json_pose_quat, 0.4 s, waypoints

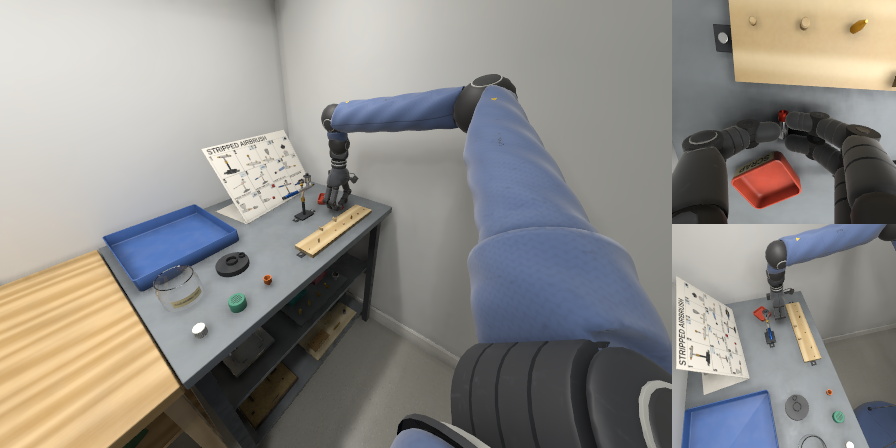R 830 -544 6, 0 0 -100, -31 95 0, 5, tips 0 -16 158, 15 11 160, -15 12 160. Base. Camera 130 -57 466, 70 -47 -54, -56 -83 0
{"arm": {"position": [0.830, -0.544, 0.006], "rotation": [0.003, -0.155, 0.988, 0.001], "gripper": 0.005, "thumb": [0.000, -0.016, 0.158], "index": [0.015, 0.011, 0.160], "middle": [-0.015, 0.012, 0.160]}, "base": [0.000, 0.000, 0.000]}

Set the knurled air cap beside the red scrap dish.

{"arm": {"position": [0.830, -0.544, 0.004], "rotation": [0.004, -0.159, 0.987, 0.001], "gripper": 0.000, "thumb": [0.000, -0.008, 0.154], "index": [0.015, 0.005, 0.156], "middle": [-0.015, 0.006, 0.157]}}
